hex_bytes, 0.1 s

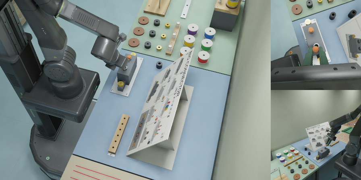R -59 1049 837, 26 88 40, 84 -1 -54, 16. Base. Camera 1188, 0 83 56, 100 0 0

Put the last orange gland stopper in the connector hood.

7EF80883C7F78387F6FFC800800800
